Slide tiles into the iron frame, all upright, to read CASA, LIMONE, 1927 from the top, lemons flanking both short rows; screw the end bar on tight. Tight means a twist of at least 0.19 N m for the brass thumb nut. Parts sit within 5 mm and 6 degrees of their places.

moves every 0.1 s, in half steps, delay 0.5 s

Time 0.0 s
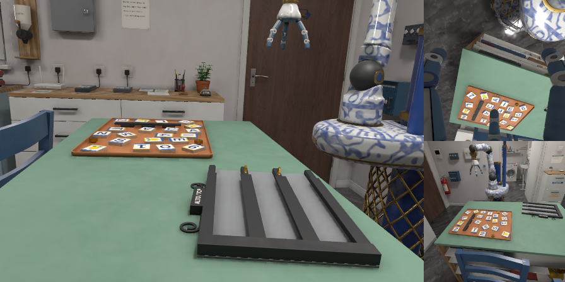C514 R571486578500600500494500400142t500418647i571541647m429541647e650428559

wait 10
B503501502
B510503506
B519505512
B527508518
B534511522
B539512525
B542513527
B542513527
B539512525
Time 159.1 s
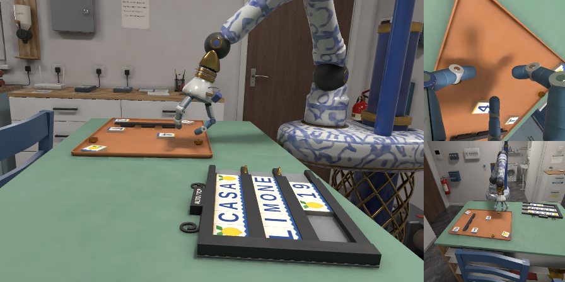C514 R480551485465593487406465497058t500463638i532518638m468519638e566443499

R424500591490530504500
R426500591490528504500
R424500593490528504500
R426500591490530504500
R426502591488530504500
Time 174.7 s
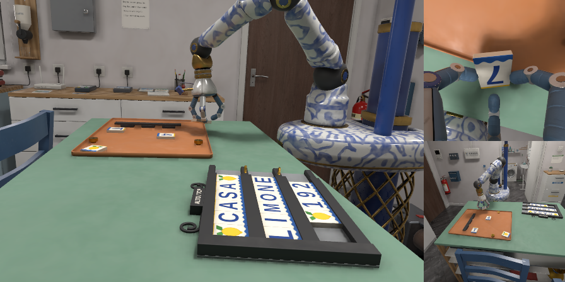C514 R499555531510599491506509599043t500467634i526518633m478512630e552453497

R546498393506426514500
R546498395508426514500
R546498395508426512500e554496485
R546496393510426512500e552502481
R548496393514426512500
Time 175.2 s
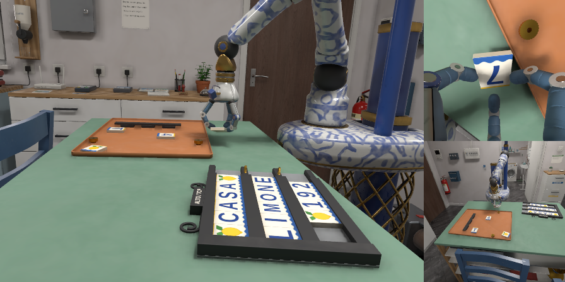C514 R512556501499600495437503578043t500467634i526518633m478512630e575442493

R548496393514424512500
R546498393516426510500
R546498391518426510500
R546500393520428508500
R544502397520430508500
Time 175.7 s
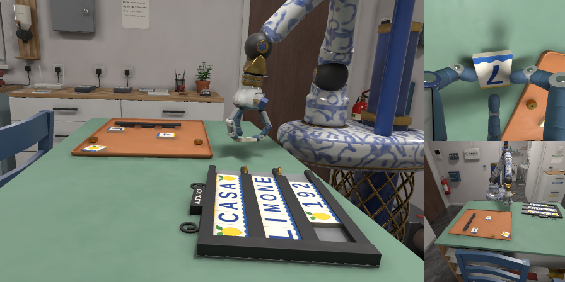C514 R525555472487599499402488517043t500467634i526517633m478512630e591439491

R537508417516442506500e529530463
R527512440512458504500e523526470
R513508470506480504500e508514486
R504502492500494502500e502502498
hold
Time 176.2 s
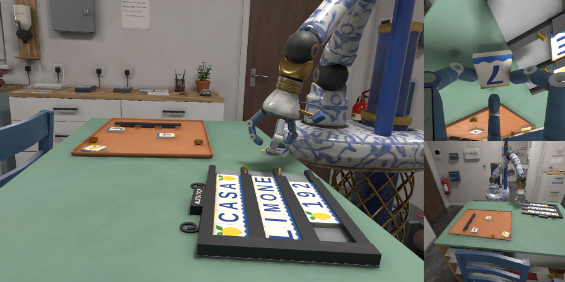C514 R538554442476597503418482446043t500467634i526517633m478512630e602444482

hold
R500514500486494494500
R504528500474490490500
R502528502480494494500
R500524500
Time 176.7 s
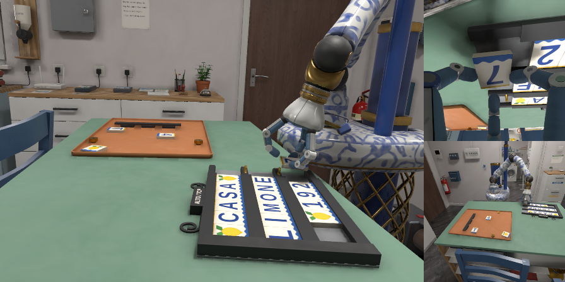C514 R544556428471596504441485421043t500467634i526517634m478512630e607450476

R500516498
R500510500t500503499i496494497
R500504502t500501500i499498499
R502498500t500499501i500501500
R502494500498498500500t500498502i501501500m499501500
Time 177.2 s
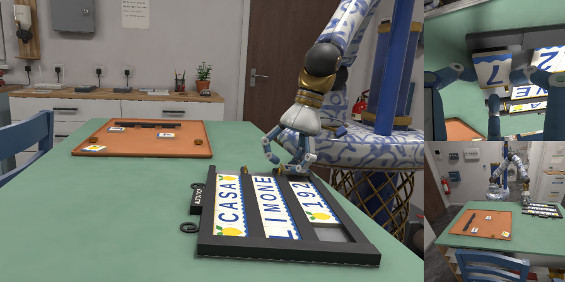C514 R545561428475596491444478420043t500467634i526517634m478512630e601447478

R504490500496496500500t500498502i502501500m498501500
R504488502494496498500t500497503i503501501m497502500
R504488502492494498500t500496505i506503506m493504506
R502490500490492498500t500495506i506503508m491505510
R502494498490494498500t500497504i505501506m492505509
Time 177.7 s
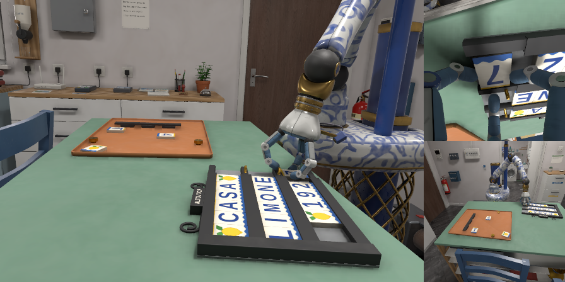C514 R545564428475596491444478420044t500467634i526517634m478512630e601448478

R500496480t500498502m495503505
R501498458498500498500t500501500
R499498434t500499500m499501501
R497498422t500502498
R497498428t500503496
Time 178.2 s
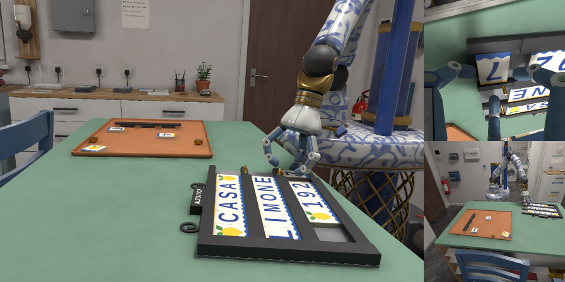C514 R546561428477596484448474419057t500461640i532520639m472516635e598444482

R499500444t500504497
R501500468t500503498
hold
hold
Rt500501501
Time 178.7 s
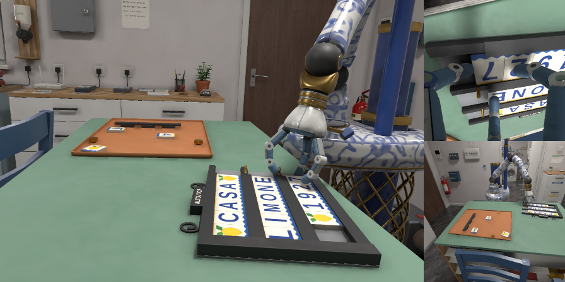C514 R546560414479596481448473419064t500459642i534520641m467519641e597449477

R498498500t500498504i502501503m497502503
R498484500t500494508i505503506m494503506
R496470502
R478456510502498504500t500495505
R454448521504498506500t500498501
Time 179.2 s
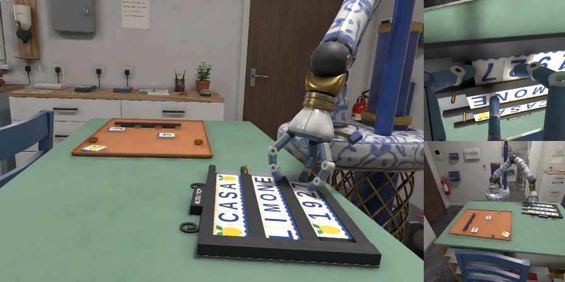C514 R546560407479596481448472419062t500462639i534520641m466519641e597453473

R425464535506498508500e484492512
R405486542506498510500
R395496546508498512500
R395500548508498512500
R395500548508498514500
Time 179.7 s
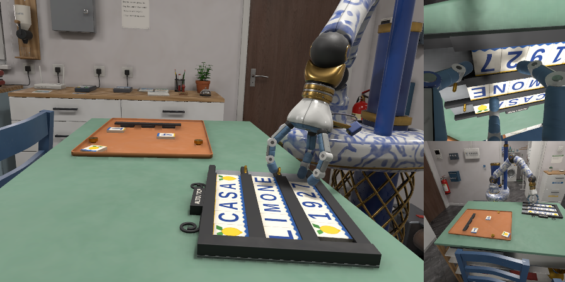C514 R544554407478596481449472419074t500455647i539523647m460523647e597450475

R397500548508498514500
R397500548510498512500
R395500548508498512500
R395502548508498514500
R397502548508498514500e456526495
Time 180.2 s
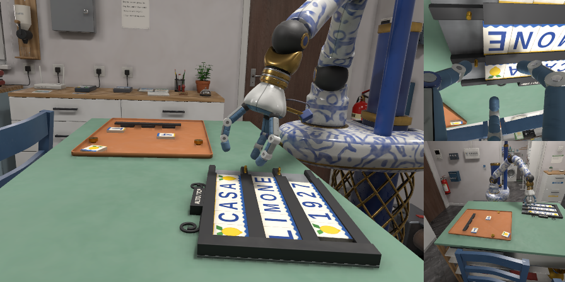C514 R518549419469594486453472416075t500455647i539523647m460523647e588450477

R395502548508496512500e452530495
R395500548508498512500e446532501
R395498548508498514500
R395496548510498514500
R395496548510498514500
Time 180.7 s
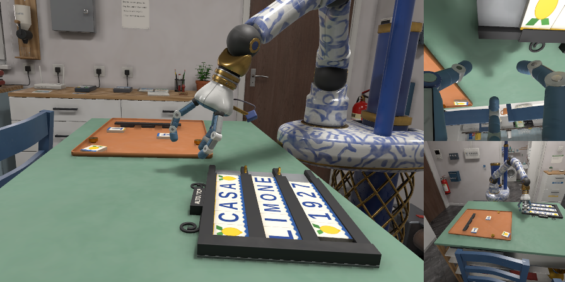C514 R489549432458591493458474413075t500455647i539523647m460523647e575455476

R395496548508498514500
R395494548508498512500
R393494548508498512500
R393496548508498514500
R399498546508498514500
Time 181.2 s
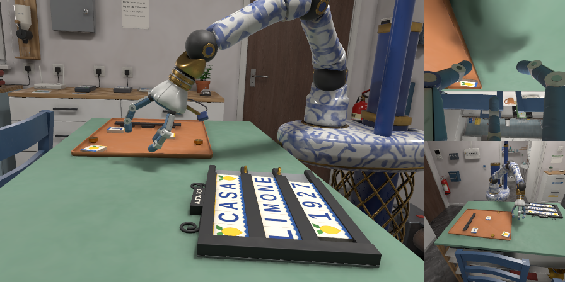C514 R459549445449586500463477410075t500455647i539523647m460522647e560464477

R419506537506498512500
R440516525504498508500
R468512511502498506500
R490504504
hold
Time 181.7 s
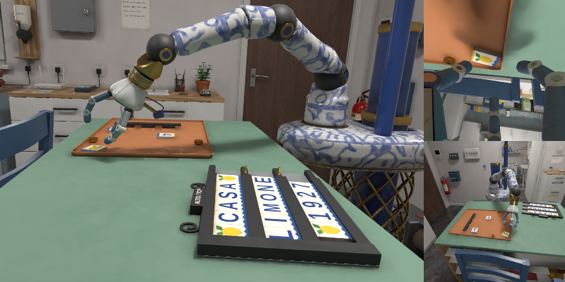C514 R430548459440580506467482407075t500455647i539523647m460522647e542479483

hold
R504500496
R508500494
R506510496
R500522498
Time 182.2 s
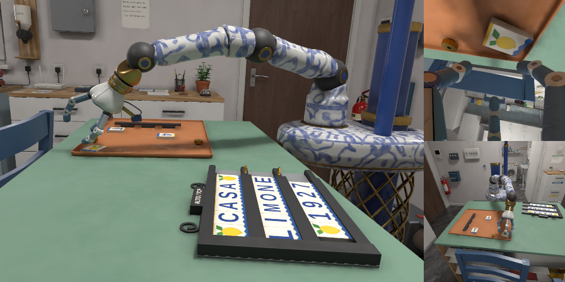C514 R416550465435576508469483406075t500455647i539523647m460522647e533492489

R500526498
R500522500
R502510502
R502504504
R502502510
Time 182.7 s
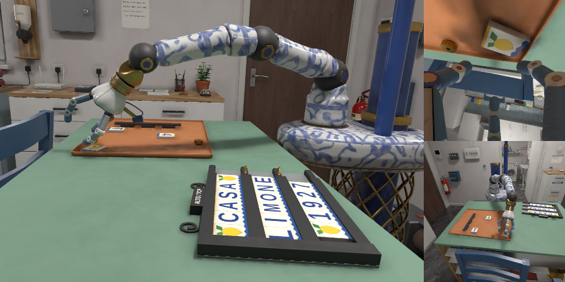C514 R417551464435575508469483406075t500455647i539523647m460522647e534491488

R504502518
R507502528i501499500
R511502538i502499499
R513500542
R513500542
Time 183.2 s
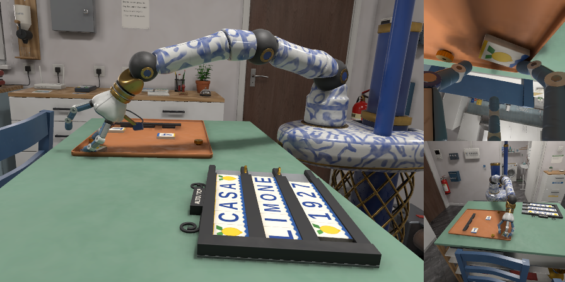C514 R417555464435575508469483406075t500455647i539523647m460522647e533492487

R511500542i503499500
R511500542
R511500542
R511500542i502498501
R511500542
